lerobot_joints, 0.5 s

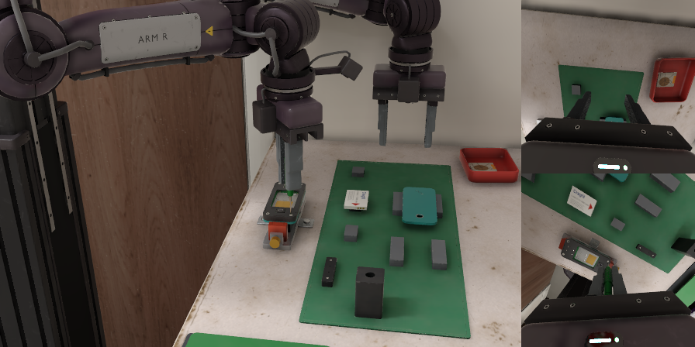R joints -4 4 -51 96 66 -90 131, 317 -26 98, 0 0 -100, 56 -83 0, 13. L joints 10 8 -1 74 -53 -80 -37, 470 216 65, 0 0 -100, 100 1 0, 62. Torso joints 888. Base. Camera 465 -847 496, -20 88 -42, 98 21 -4
{"right_j1.pos": -3.5, "right_j2.pos": 4.1, "right_j3.pos": -51.1, "right_j4.pos": 95.7, "right_j5.pos": 66.1, "right_j6.pos": -89.9, "right_j7.pos": 131.0, "right_grip.pos": 12, "left_j1.pos": 10.1, "left_j2.pos": 8.0, "left_j3.pos": -1.2, "left_j4.pos": 73.9, "left_j5.pos": -53.4, "left_j6.pos": -79.6, "left_j7.pos": -36.8, "left_grip.pos": 56, "t1.pos": 888.5, "forward.pos": 0.0, "left.pos": 0.0, "turn_left.pos": 0.0}

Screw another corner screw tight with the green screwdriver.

{"right_j1.pos": -6.4, "right_j2.pos": 7.5, "right_j3.pos": -47.5, "right_j4.pos": 100.1, "right_j5.pos": 39.1, "right_j6.pos": -90.2, "right_j7.pos": 94.9, "right_grip.pos": 0, "left_j1.pos": 10.0, "left_j2.pos": 8.0, "left_j3.pos": -1.2, "left_j4.pos": 74.0, "left_j5.pos": -53.4, "left_j6.pos": -79.6, "left_j7.pos": -36.8, "left_grip.pos": 56, "t1.pos": 888.8, "forward.pos": 0.0, "left.pos": 0.0, "turn_left.pos": 0.0}
